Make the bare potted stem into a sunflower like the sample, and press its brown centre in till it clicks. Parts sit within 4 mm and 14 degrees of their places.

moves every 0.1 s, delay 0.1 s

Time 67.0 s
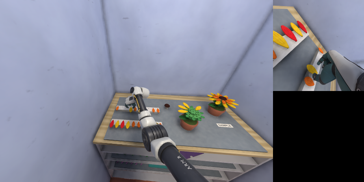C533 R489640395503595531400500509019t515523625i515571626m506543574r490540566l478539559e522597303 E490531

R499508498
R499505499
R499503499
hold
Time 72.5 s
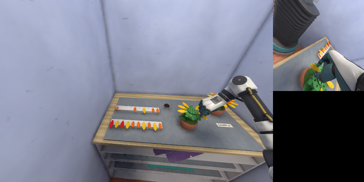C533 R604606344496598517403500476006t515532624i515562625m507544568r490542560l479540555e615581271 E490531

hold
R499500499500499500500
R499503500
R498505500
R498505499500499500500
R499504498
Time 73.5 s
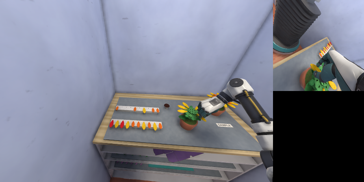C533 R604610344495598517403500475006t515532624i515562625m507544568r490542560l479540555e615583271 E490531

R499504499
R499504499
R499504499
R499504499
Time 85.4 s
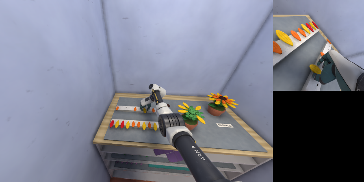C533 R520644393500599514400500498016t514525625i515568626m506543574r490540566l479539560e540587312 E490531

Rt500507500i500494500
Rt500507499i500494500
Rt501505499i500499499
Rt501507498i501495498m500500499l500500499
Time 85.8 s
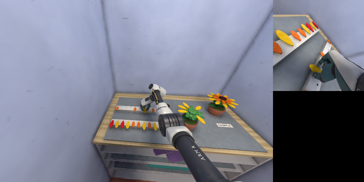C533 R520644393500599514400500498010t514528625i515563626m506543574r490540566l479539560e540587312 E490531

R499499498t501508498i501493498m500500497r500500497l500500497
hold
Rm500500497r500500497
Rm500500497r500500497l501501498
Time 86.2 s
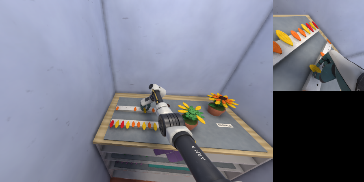C533 R520644393500599514400500498009t514529625i515561625m506543571r490540563l478539557e540586312 E490531

R499495498i501495499m500500497l501501498
R499491498m500500497r500501498l501501498
R499485498
R499482498t501508498i501493498m500500498r500501498l500500499
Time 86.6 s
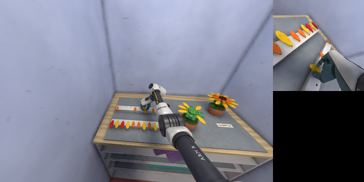C533 R520643393500599514400500498007t515531625i516561626m506544568r490541561l479540555e540587312 E490531

R500480497
R500481498l500500499
R503481499500503500500t500500501i500500501m500500508r500499507l500499506
R503486500l500499506
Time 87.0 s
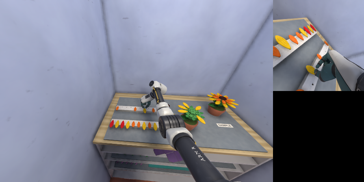C533 R520636393500599514400500498000t516538623i517555624m506544567r490541559l479540554e540588311 E490531

Rt500501501i500500501
Rt500503501i500497501
Rt500504500
R498499498t500490500i499508500
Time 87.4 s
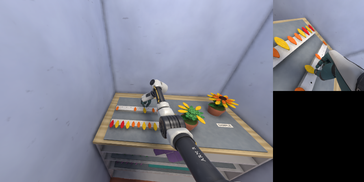C533 R521634394500599514400500501000t515539624i516555626m506544575r490540566l479539560e541589311 E490531

R496501497500501500500t500484500i499516499
R494504497
R495506497500502499500
R497506498
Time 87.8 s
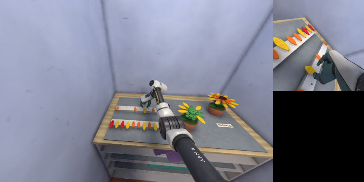C533 R520635393500599514400500502016t515525624i516568625m506544575r490540566l479539560e541590311 E490531

hold
hold
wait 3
R499502498500499500500
R500506498500498501500
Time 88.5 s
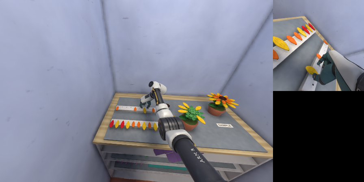C533 R520637393501599514400500503019t515523624i515570625m506544575r490540566l479539560e540591310 E490531

R500510499500498501500
R500511499500498500500
R499511498
R499508498
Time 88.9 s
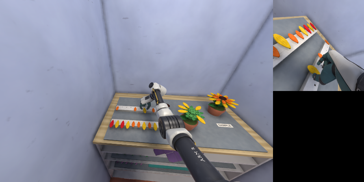C533 R520641393500599513400500500019t515523624i515570625m506544575r490540566l479539560e540589311 E490531

R500506498
R500502498
R499500498
hold
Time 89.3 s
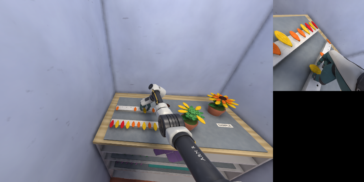C533 R520644393500599514400500499019t515523624i515570625m506544575r490540566l479539560e540587312 E490531

Rt499500500
Rt499501500
hold
Rt500506500i500496500
hold
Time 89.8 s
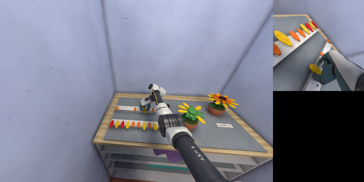C533 R520644393500599514400500500019t515523625i515570625m506544575r490540566l479539560e540587312 E490531

Ri500496500
Rt500506500i500496500
Ri500496500
R499499498t500506499i500496500
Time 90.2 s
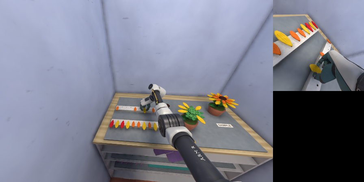C533 R520644393500599514400500500012t515527625i516565625m506544575r490540566l479539560e540587312 E490531

Rt500503499
Rt500507498i500496499m500500499r500500499l500500499
Rt501508498i501495498m500500497r500500497l500500497
Rt501509498i501495498l501500497
Rm500500497r500500497
